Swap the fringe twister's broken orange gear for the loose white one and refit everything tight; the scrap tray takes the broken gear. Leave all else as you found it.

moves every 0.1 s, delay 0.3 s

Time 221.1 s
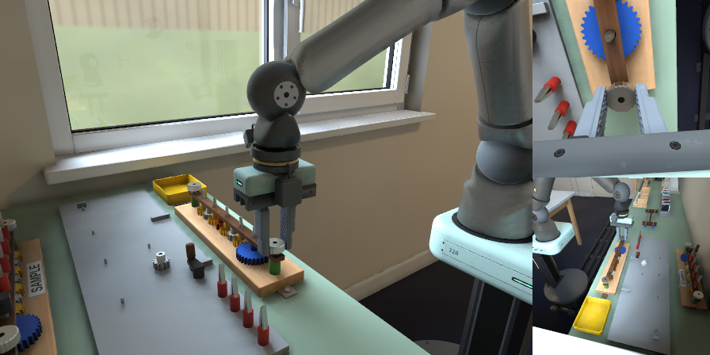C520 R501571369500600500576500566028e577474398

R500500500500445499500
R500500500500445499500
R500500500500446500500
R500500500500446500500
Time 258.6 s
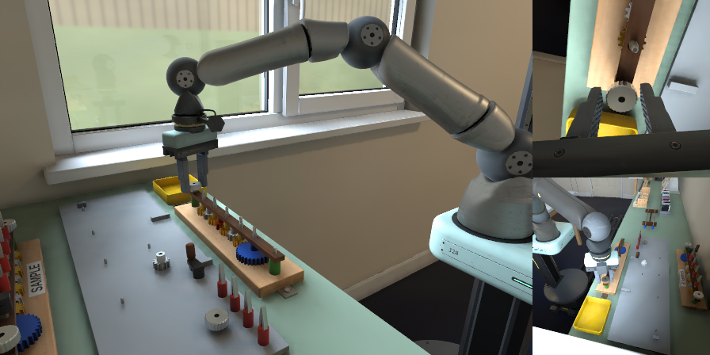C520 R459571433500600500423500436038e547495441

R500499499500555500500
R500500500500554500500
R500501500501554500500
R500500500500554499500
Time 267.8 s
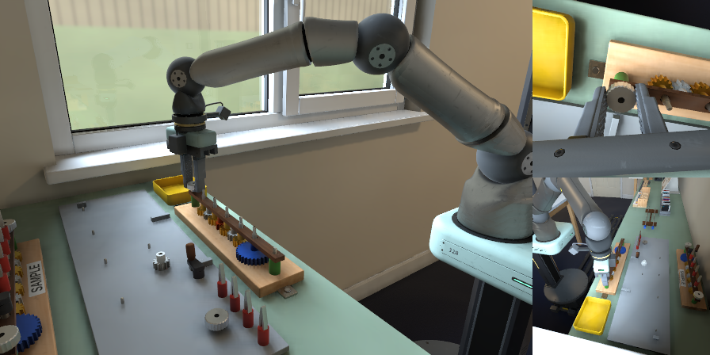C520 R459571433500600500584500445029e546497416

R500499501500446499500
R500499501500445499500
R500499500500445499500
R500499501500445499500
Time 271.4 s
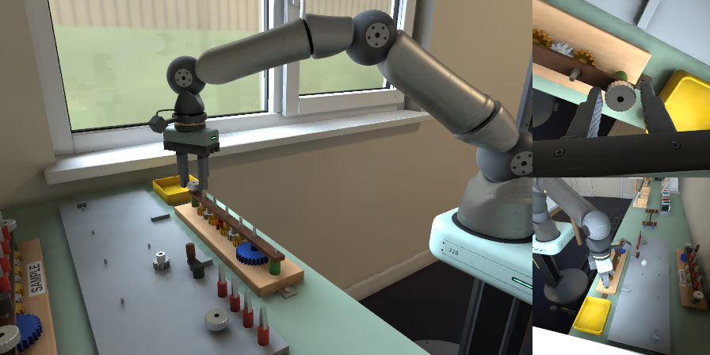C520 R459570433500600501421499562039e548494433

R500500500500554500500
R500500500500554500500
R500500500500554500500
R500501500500555500500
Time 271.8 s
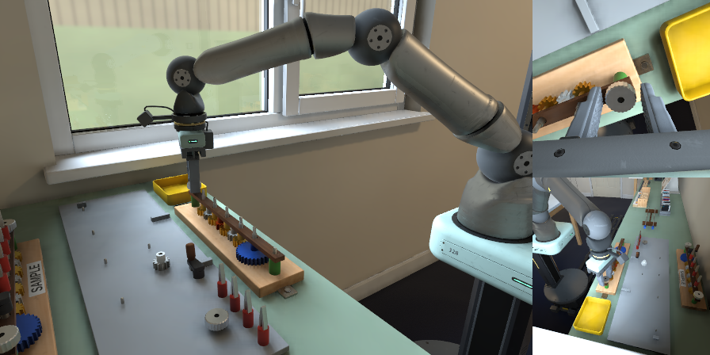C520 R459570433500600501493499600039e547494428

R501500500500555500500
R500500500500554501500
R500500500500554501500
R500500500500555500500
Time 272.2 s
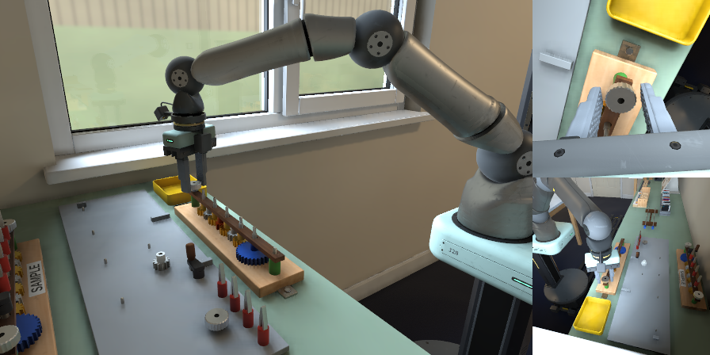C520 R459570433501600501570499572039e547495423

R500500500500555500500
R500500499500554501500
R500500500500554501500
R500500500500554500500
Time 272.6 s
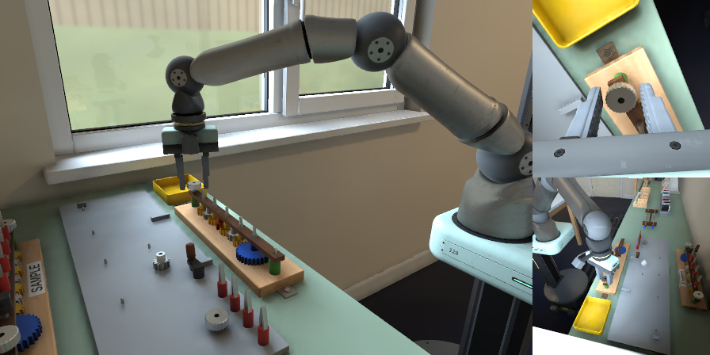C520 R459570433501600501600499496039e546497419

R500500500500554500500
R500500500500550501500
R500501500500531500500
R500500500500511500500
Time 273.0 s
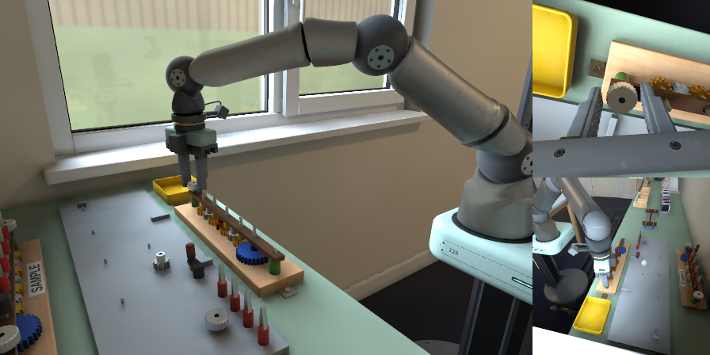C520 R459570433500600500565500424039e546498415

hold
hold
R500501500500499500461
hold
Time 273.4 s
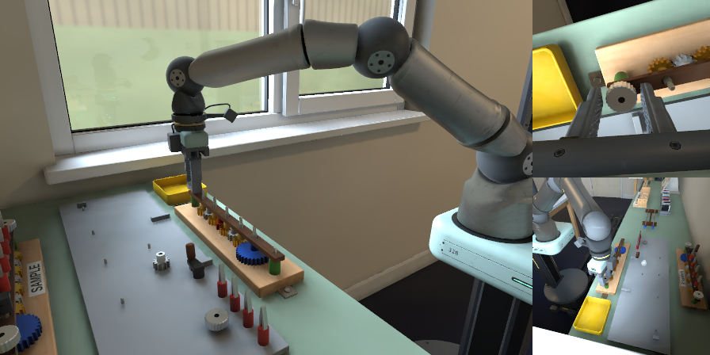C520 R459570433500600500541500409039e546498413

R500500500500500500500
hold
R500500500500496500500
R500500500500477500500
R500500500500456500500
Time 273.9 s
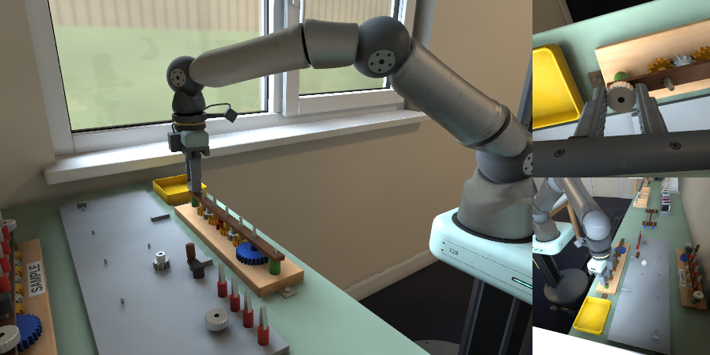C520 R459570433500600500541500409029e546498413

R500500500500447500500
R500499500500446500500
R500499500500446500500
R500499500500445500500
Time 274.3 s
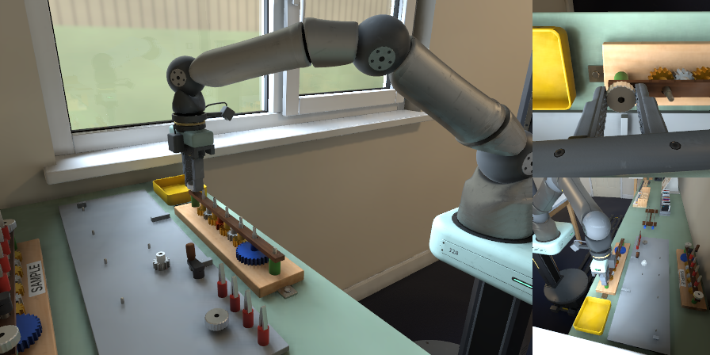C520 R459570433500600500577500436028e547497416

R500499500500445500500
R500499500500446500500
R500499500500446500500
R500499500500445500500
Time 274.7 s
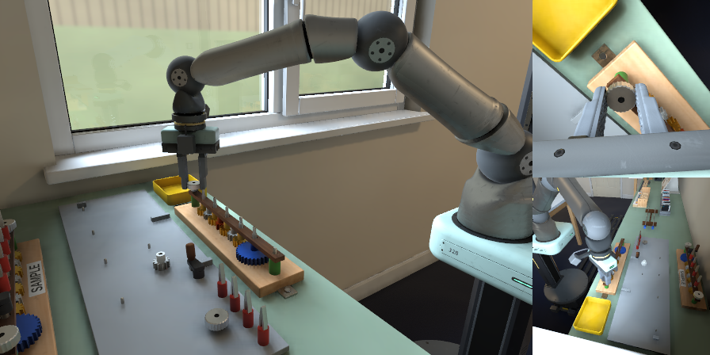C520 R459570433500600500599500514028e547495421

R500499500500445500500
R500498500500446500500
R500498500500446500500
R500498500500445500500
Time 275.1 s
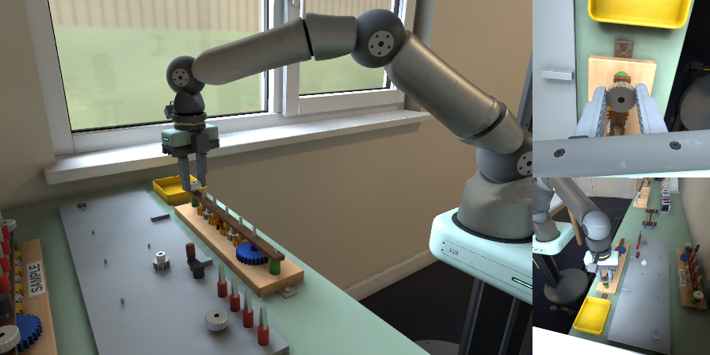C520 R459570433500600500556500583028e547494426

R500498500500445500500
R500498501500446500500
R500498501500446500500
R500498500500446500500
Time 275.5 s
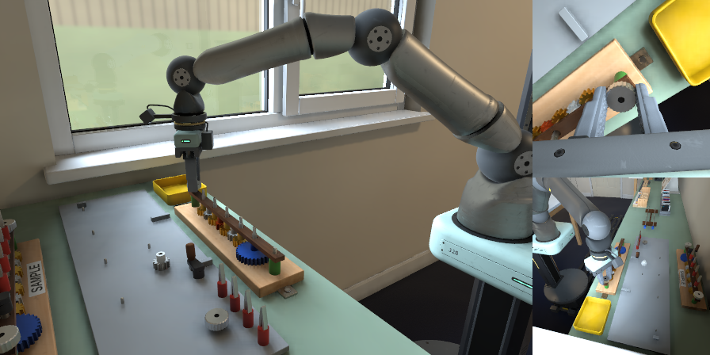C520 R459570433500600500476500597028e548494430

R500498500500446500500
R500497500500446500500
R500497500500446500500
R500497500500445500500
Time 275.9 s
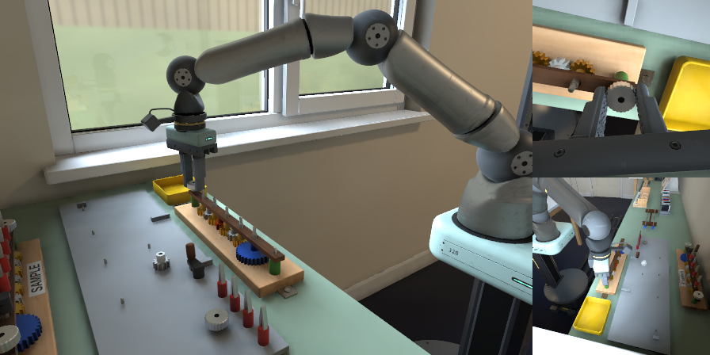C520 R459570433500600500412500548028e548494435

R500497500500445500500
R500497500500446500500
R500497500500445500500
R500498500500449500500
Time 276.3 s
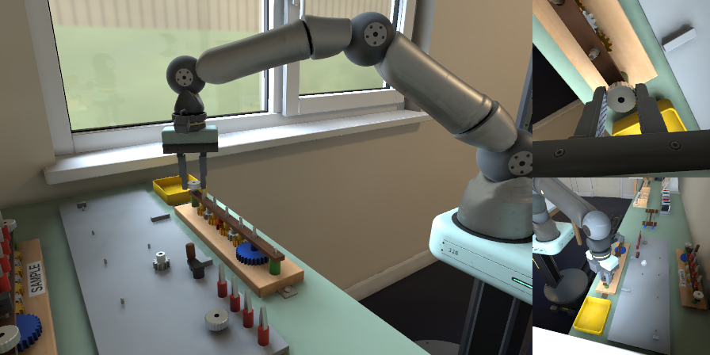C520 R459570433500600500406500467028e547495440

R500501501500469500500
R500501500499490500500
hold
R500501500500500500500
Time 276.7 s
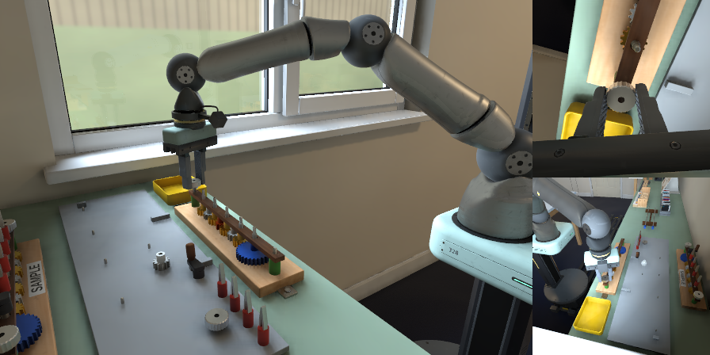C520 R459569433500600500455500411028e547496444

R500499500
R501490498500503500500
R501481494500507500500
R503481481500517500500
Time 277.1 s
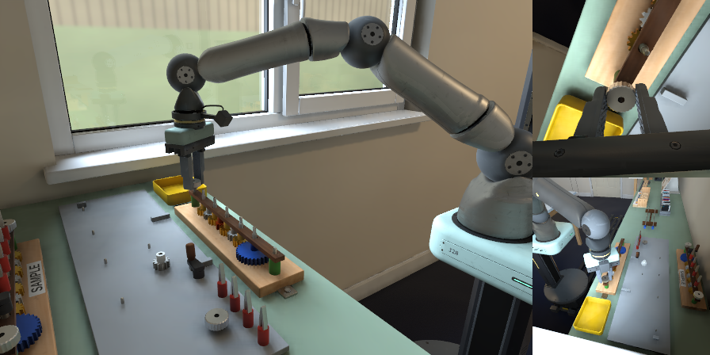C520 R459569433500600500458500409028e547496444

R505486467500527500500
R508491456500534499500
R509493451500537499500
R509496449500538500500
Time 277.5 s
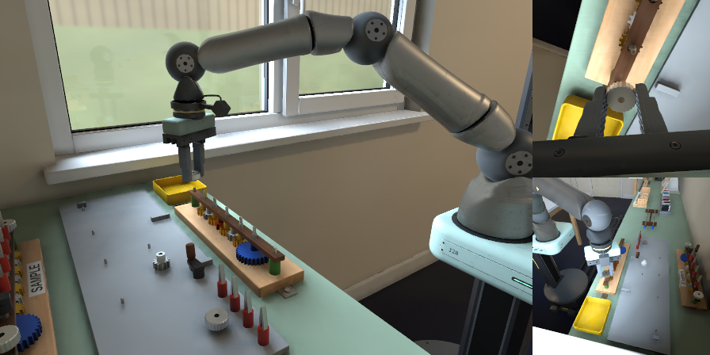C520 R460562427499600499441499419028e549492438

R508498449500539500500
R508499450500539500500
R508501450500539500500
R509502450500539500500
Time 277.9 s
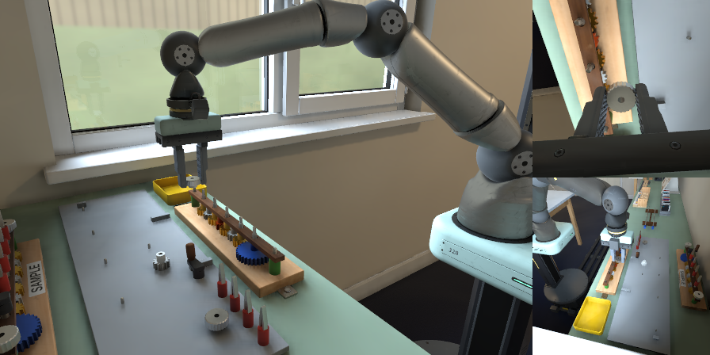C520 R464560405500600500407500463028e551490425

R508504450500539500500
R508506450500539500500
R508508451499538500500
R508512454499537500500
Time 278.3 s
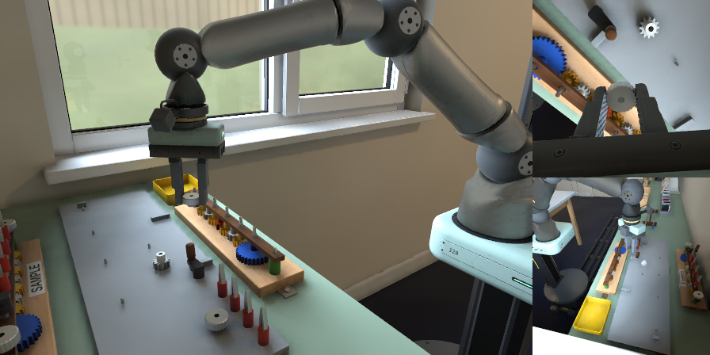C520 R467561383500600500402500522028e552491412

R507515461500534500500
R504521475500524500500
R502526488500514500500
R500530497
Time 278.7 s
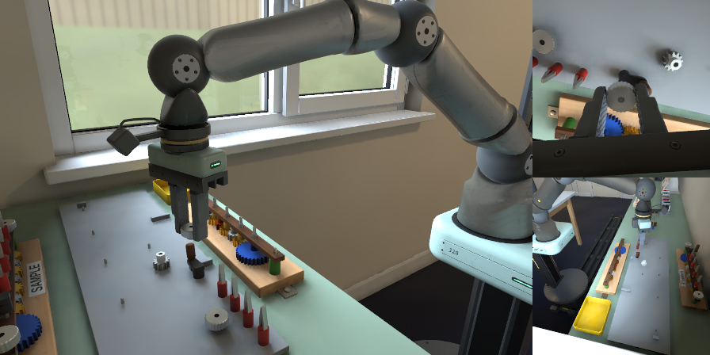C520 R471565362500600500430500571028e553496399

R500529499e494507502
R500523501499500500500
R500515501
R501508499500500500500
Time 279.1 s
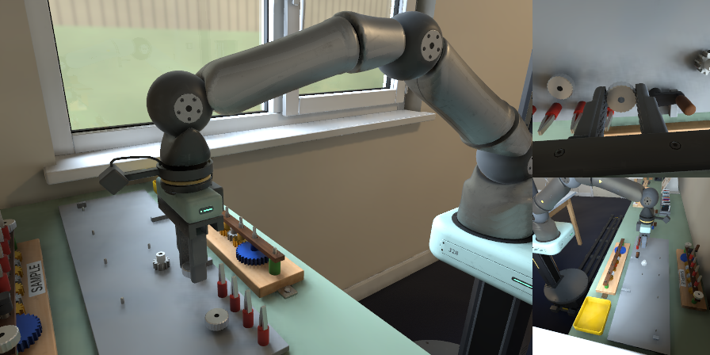C520 R472577357500600501444499583028e551499397

R500502500
hold
hold
R500501500500500500512
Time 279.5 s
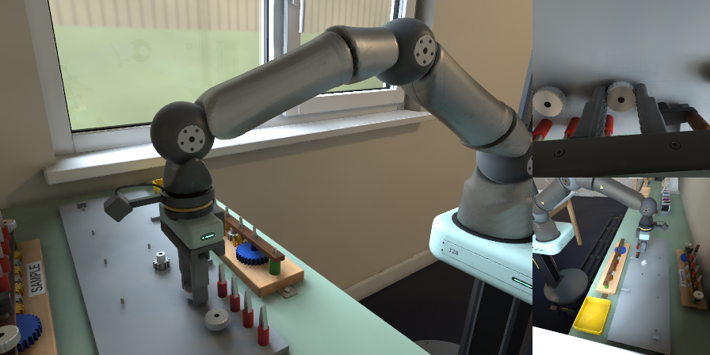C520 R472582357500600500444500583028e550500397

hold
hold
hold
hold
hold
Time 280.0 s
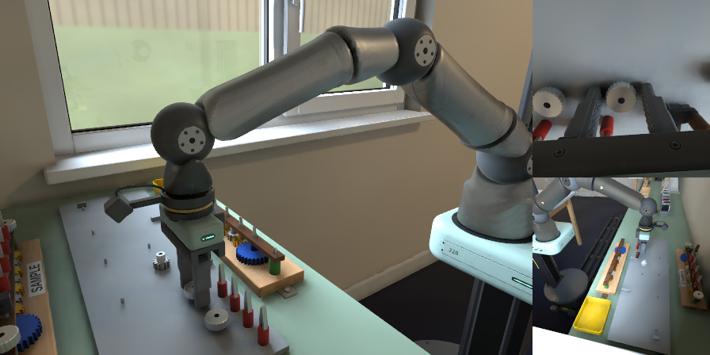C520 R472582357500600500444500583040e550500397

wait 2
R500484500
R500469500500501500500
R500464502500506500500
R501469506500513499492
R504473521500525500500
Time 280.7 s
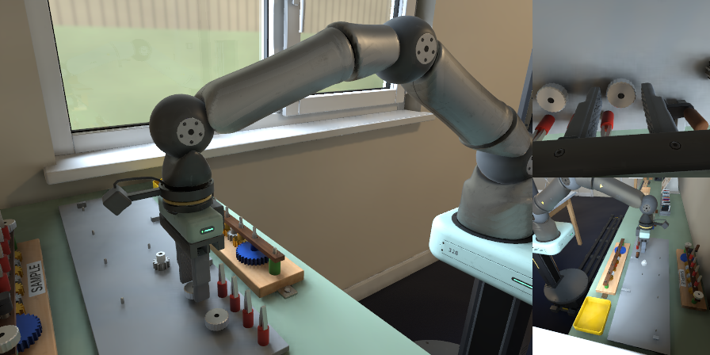C520 R472575357499600500445500583040e551498398

R507478536501538500500
R509485546500546500500
R509492551500548500500
R510497553500549499500
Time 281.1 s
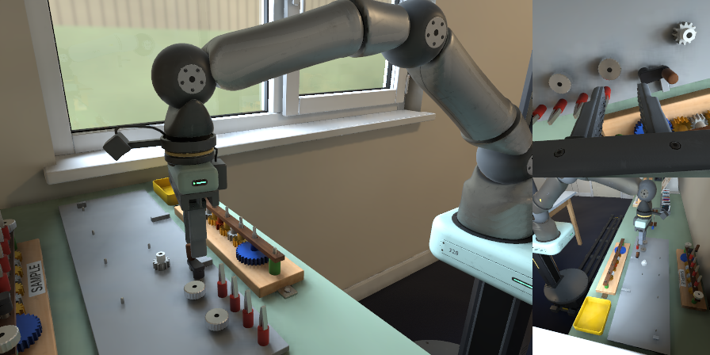C520 R474563366500600500479500598032e556491401

R510502552500549499500
R509508547500545500500
R507513540500540500500
R505521525500527500500
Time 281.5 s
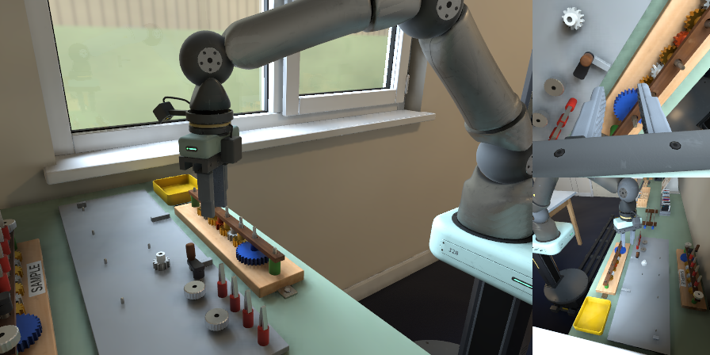C520 R478562389500600500552500586032e563481408

R502526510501514500500
R500525502
R500520500
R500511500500500500500
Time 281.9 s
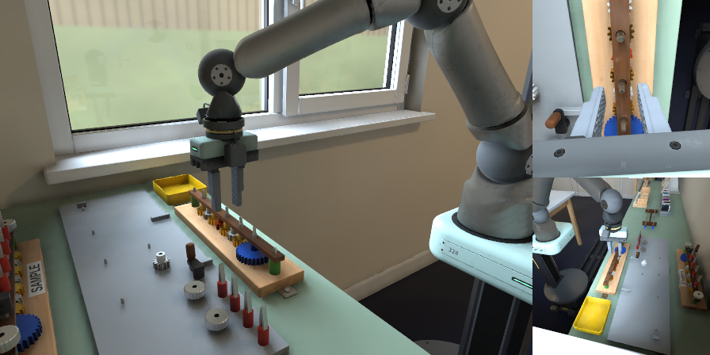C520 R480570401500600500583500556032e564480409

R500503500500500500468
hold
hold
hold
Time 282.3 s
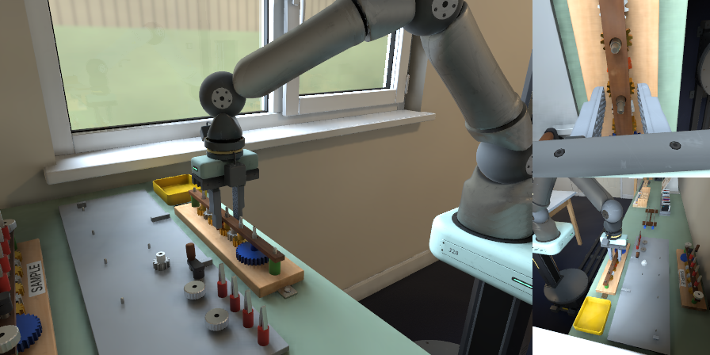C520 R480576401500600500583500555021e563481408

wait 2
R500488500
R500476500
R499471500
R495474499
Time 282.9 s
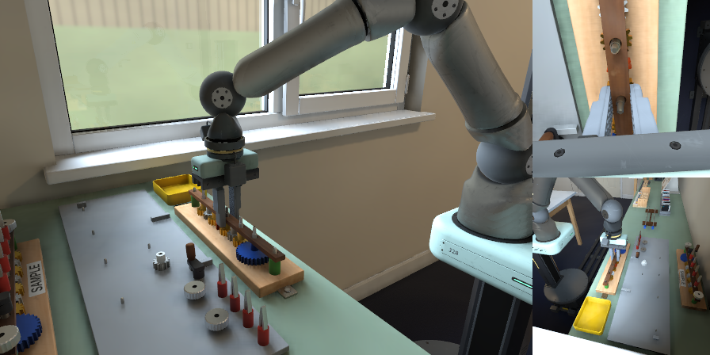C520 R480574401500600500583500555017e563481409

R484482499
R473492499
R465505499
R463516499
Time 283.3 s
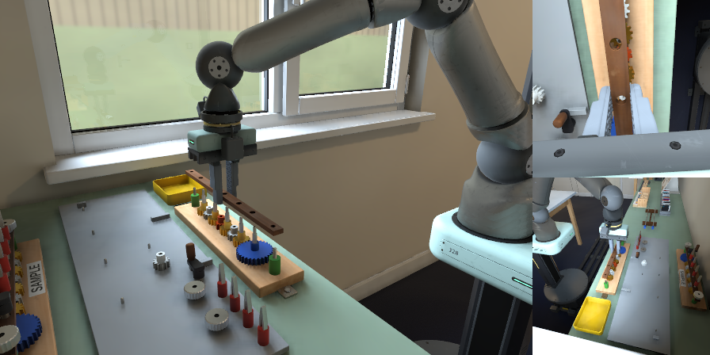C520 R477563401500600500583500555017e563480409

R469528499
R479533499
R488531499
R495526500
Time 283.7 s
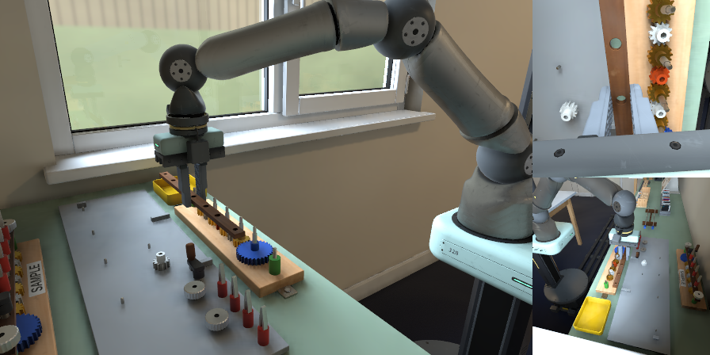C520 R462569400501600501583499556017e550494409

R499519500
R500514500
hold
R500501500
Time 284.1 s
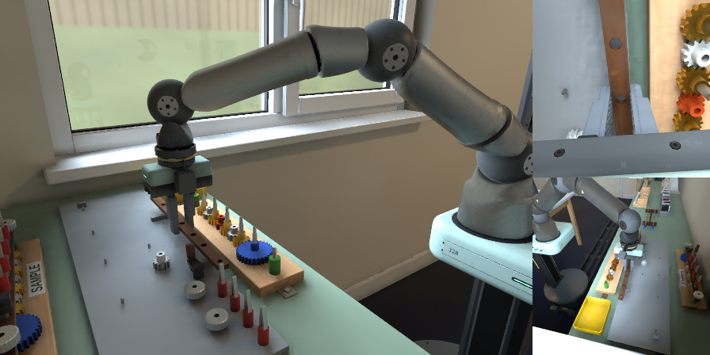C520 R459581400500600500583500555017e546500408

R500501500
hold
R500501500500500500515
hold
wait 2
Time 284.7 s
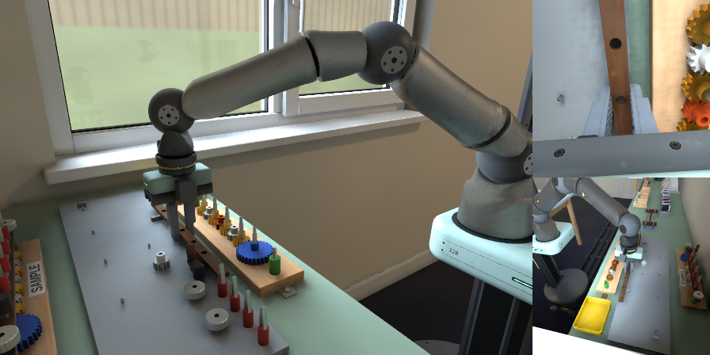C520 R459582400500600500583500556017e546501408

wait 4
R500486500
R502473501501500501494
R508465504504500503500
R516464507506500504500
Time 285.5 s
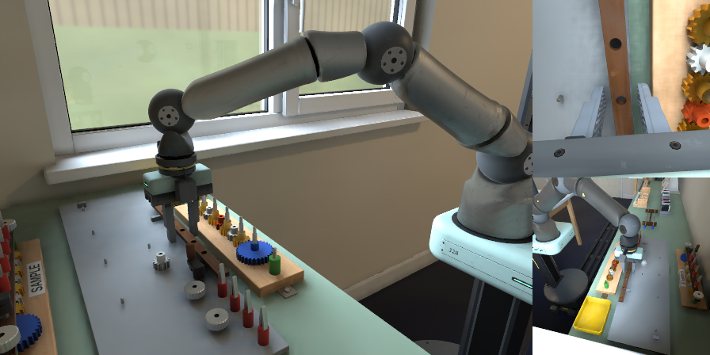C520 R459582400500600500583500556032e546500408

R527470510507500504500
R534482513507500504500
R531497510506500503500
R523509508504500502500
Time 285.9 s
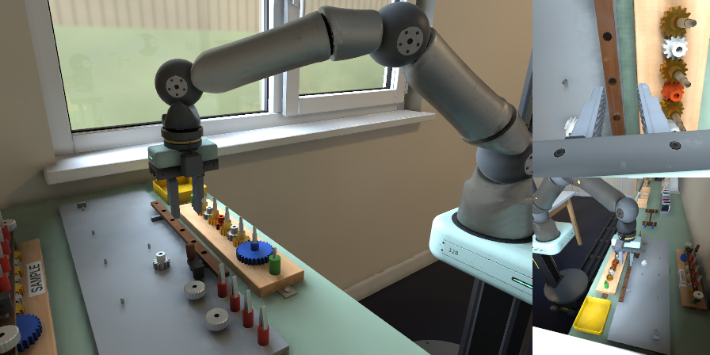C520 R464567402495600507583501556026e557487407

R512521504502500501500
R504526502
R500525500
R500519500
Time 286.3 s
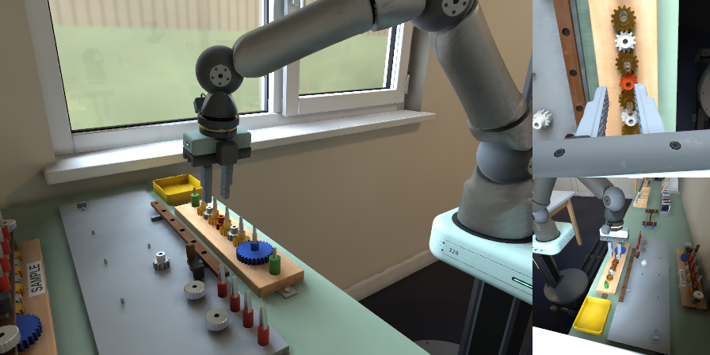C520 R476567407490599514583500556026e566479405

R500510500
hold
R500500500
R500500500501500500474
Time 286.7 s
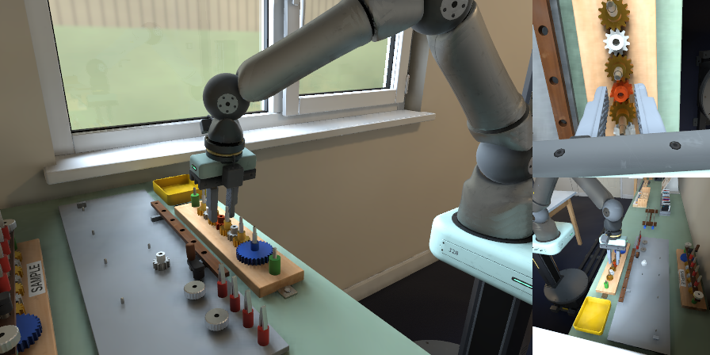C520 R476577407491599514583500555026e564482404

hold
R500500500500500500500
hold
R500500500
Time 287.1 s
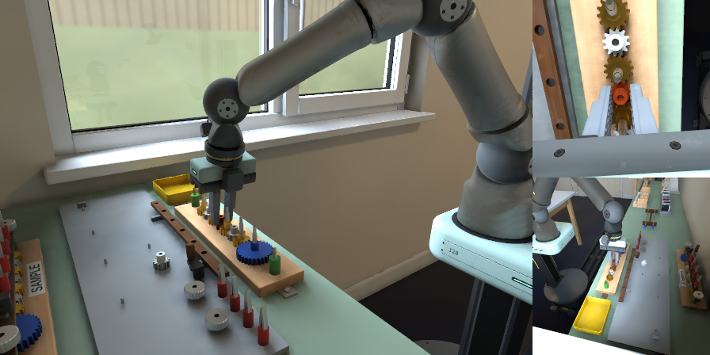C520 R476577407490598515583500555013e564482404

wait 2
R500485500
R500470500
R500463501
R498466503500498500500
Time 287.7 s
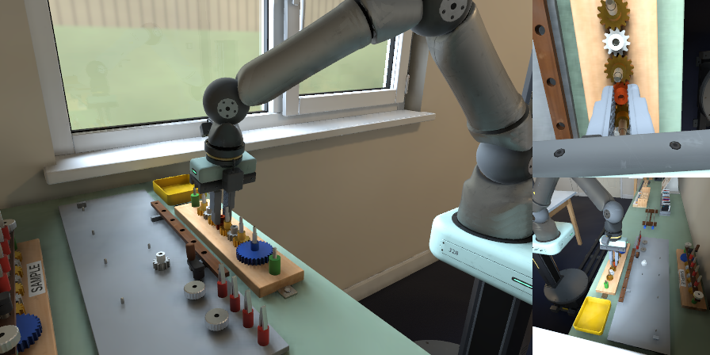C520 R476577407491598515583500555013e564481404

R492473515500495500500
R484482529500493500500
R479490539500491499500
R477495544500490500500
